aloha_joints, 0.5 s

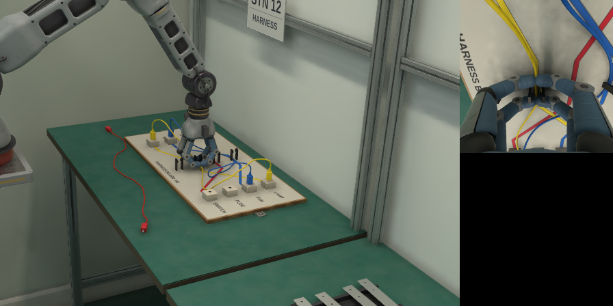R joints -2 54 94 0 32 3, 850 20 20, 0 0 -100, 100 -1 0, 0, tips 18 -7 132, 18 6 132, -18 6 133, -18 -7 133. Torso joints 473. Base. Camera 54 -1577 817, 45 80 -39, 88 -48 4
[-0.034, 0.945, 1.642, -0.004, 0.551, 0.046, 0.00, 0.018, -0.007, 0.132, 0.018, 0.006, 0.132, -0.018, 0.006, 0.133, -0.018, -0.007, 0.133, 0.473, 0.000, 0.000, 0.000]

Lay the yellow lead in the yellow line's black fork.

[-0.034, 0.952, 1.641, -0.004, 0.543, 0.049, 0.03, 0.018, -0.015, 0.130, 0.018, 0.014, 0.130, -0.018, 0.013, 0.130, -0.018, -0.014, 0.130, 0.473, 0.000, 0.000, 0.000]
